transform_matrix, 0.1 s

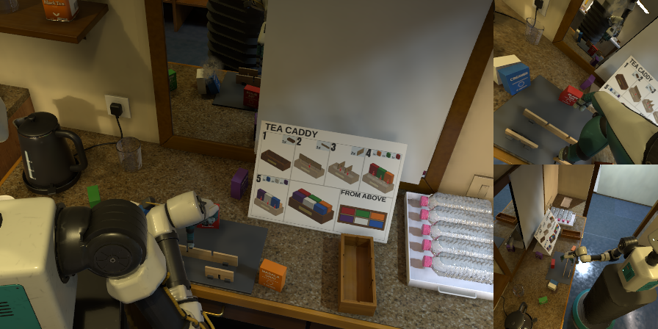R 370 -327 138, 0 0 -100, 93 -36 0, 81, tips 15 -2 124, 24 91 126, 6 96 125, -10 40 66, -22 39 60. Base. Camera -552 -296 1230, 72 -12 -68, -14 -99 3
matrix: 0.359 0.933 0.001 0.370 0.933 -0.359 0.000 -0.327 0.001 0.001 -1.000 0.138; gripper: 0.081; thumb: 0.015 -0.002 0.124; index: 0.024 0.091 0.126; middle: 0.006 0.096 0.125; ring: -0.010 0.040 0.066; little: -0.022 0.039 0.060
base: 0.000 0.000 0.000

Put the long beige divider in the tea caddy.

matrix: 0.359 0.933 0.003 0.370 0.933 -0.359 0.000 -0.328 0.001 0.003 -1.000 0.113; gripper: 0.062; thumb: 0.015 0.010 0.124; index: 0.024 0.081 0.126; middle: 0.006 0.084 0.125; little: -0.021 0.039 0.060
